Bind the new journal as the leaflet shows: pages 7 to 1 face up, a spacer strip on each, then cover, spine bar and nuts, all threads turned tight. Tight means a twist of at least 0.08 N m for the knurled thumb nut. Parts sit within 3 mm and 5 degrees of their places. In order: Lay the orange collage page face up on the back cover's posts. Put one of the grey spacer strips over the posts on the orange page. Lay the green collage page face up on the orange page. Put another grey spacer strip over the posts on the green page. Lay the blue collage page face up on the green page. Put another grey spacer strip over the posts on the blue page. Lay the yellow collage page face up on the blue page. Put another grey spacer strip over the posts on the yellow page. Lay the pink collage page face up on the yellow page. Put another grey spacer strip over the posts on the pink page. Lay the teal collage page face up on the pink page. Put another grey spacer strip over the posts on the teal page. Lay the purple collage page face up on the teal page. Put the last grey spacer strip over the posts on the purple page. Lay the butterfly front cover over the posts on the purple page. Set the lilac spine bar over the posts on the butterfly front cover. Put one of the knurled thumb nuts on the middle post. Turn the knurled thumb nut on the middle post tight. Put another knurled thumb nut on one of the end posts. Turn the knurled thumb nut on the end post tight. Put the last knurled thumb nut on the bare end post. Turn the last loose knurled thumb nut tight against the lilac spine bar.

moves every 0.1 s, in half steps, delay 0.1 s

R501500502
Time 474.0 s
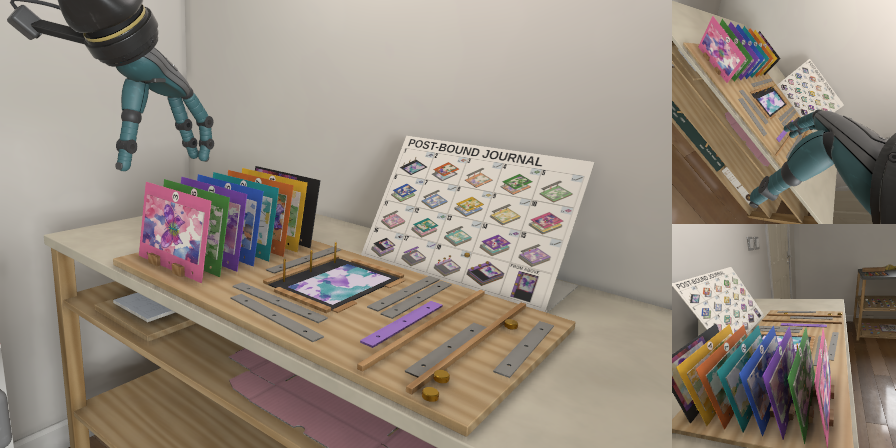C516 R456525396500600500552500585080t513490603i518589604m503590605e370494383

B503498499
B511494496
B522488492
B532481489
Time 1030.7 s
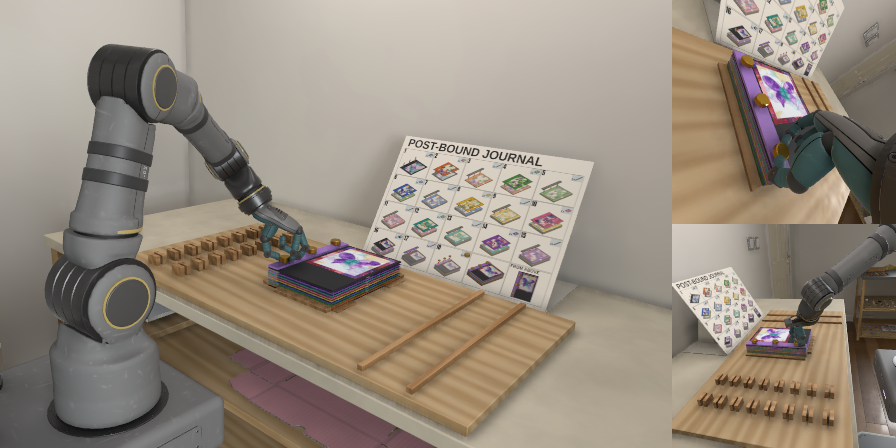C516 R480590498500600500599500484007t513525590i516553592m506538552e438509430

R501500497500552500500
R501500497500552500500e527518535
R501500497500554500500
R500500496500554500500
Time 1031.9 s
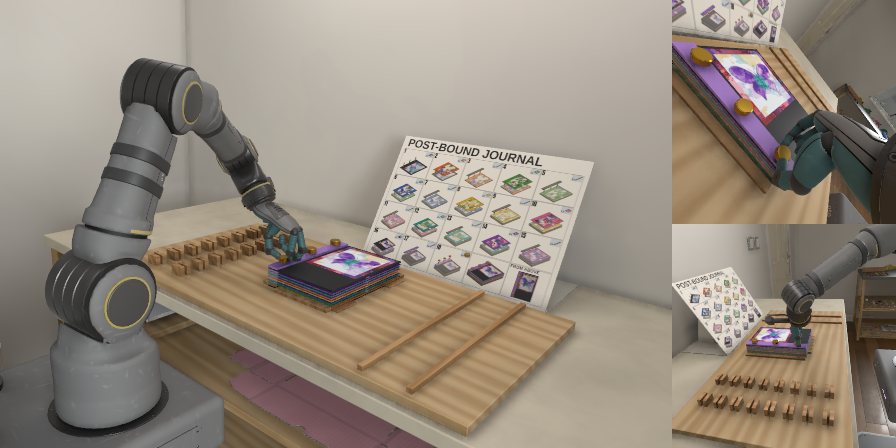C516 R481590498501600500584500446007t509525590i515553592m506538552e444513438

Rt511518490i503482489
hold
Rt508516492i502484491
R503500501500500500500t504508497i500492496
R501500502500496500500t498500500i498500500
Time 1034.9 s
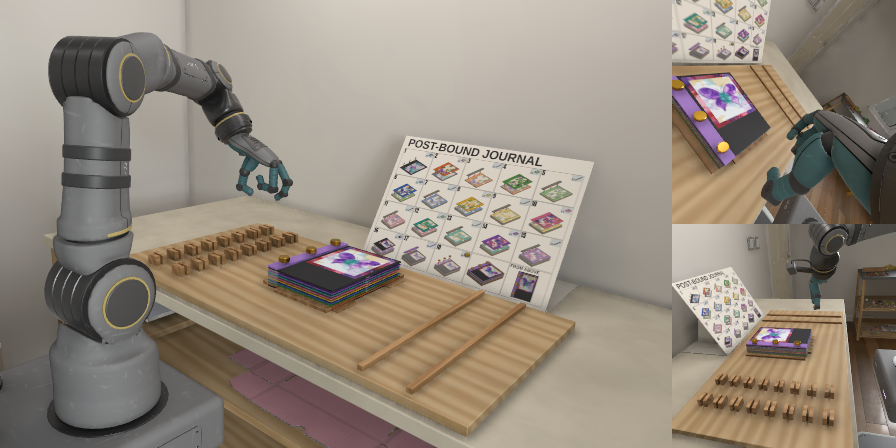C516 R471558487500600501588500452030t513510591i513569592m506537562e431507420

hold
hold
hold
hold
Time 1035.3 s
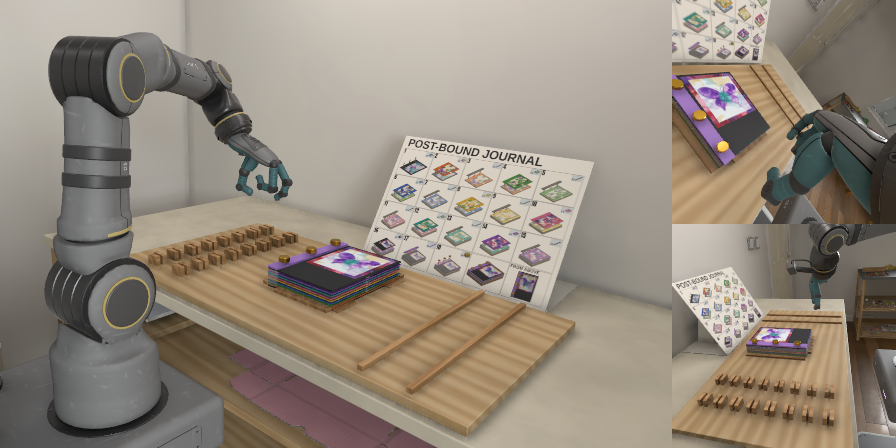C516 R471558487500600501588500452030t513510591i513569592m506537562e431507420

hold
hold
hold
hold
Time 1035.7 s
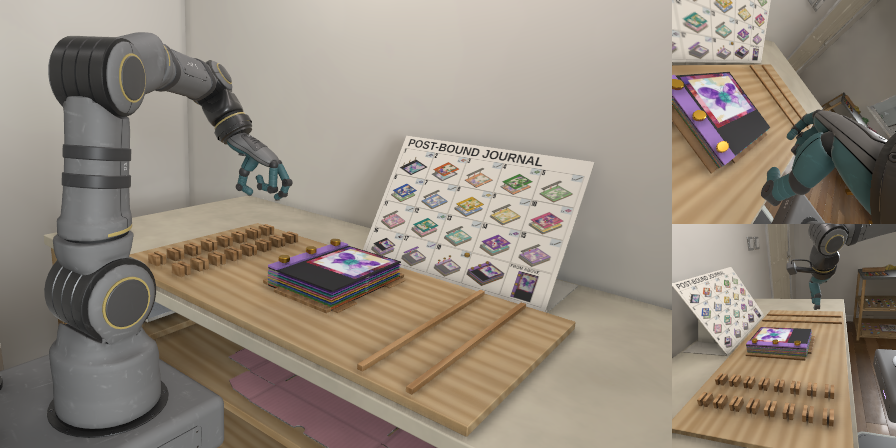C516 R471558487500600501588500452030t513510591i513569592m506537562e431507420

done
